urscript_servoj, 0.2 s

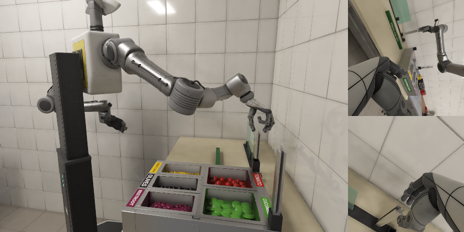R joints 10 64 -16 104 29 -79 74, 569 -600 221, 0 0 -100, 66 -75 0, 33, tips 15 26 134, 25 75 136, 7 75 135, -11 43 71. L joints -38 28 -33 138 87 -60 33, 100 -17 214, -55 -80 24, -68 59 43, 104, tips 9 10 133, 25 -112 135, 6 -113 135, -11 -113 131. Torso joints 904. Base. Camera -319 -1154 490, 58 79 -21, 81 -59 -1
servoj([0.1698, 1.1173, -0.2849, 1.8081, 0.5000, -1.3811, 1.2924]) # right
rq_move(175) # right
set_thumb([0.015, 0.026, 0.134]) # right
set_index([0.025, 0.075, 0.136]) # right
set_middle([0.007, 0.075, 0.135]) # right
set_ring([-0.011, 0.043, 0.071]) # right
servoj([-0.6670, 0.4889, -0.5793, 2.4132, 1.5130, -1.0443, 0.5785]) # left
rq_move(0) # left
set_thumb([0.009, 0.010, 0.133]) # left
set_index([0.025, -0.112, 0.135]) # left
set_middle([0.006, -0.113, 0.135]) # left
set_ring([-0.011, -0.113, 0.131]) # left
set_torso([0.904])
set_base([0.000, 0.000, 0.0000])

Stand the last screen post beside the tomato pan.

servoj([0.1630, 1.0969, -0.2990, 1.7866, 0.4751, -1.3571, 1.2951]) # right
rq_move(174) # right
set_thumb([0.014, 0.026, 0.134]) # right
set_middle([0.007, 0.075, 0.136]) # right
set_base([0.000, 0.000, 0.0003])
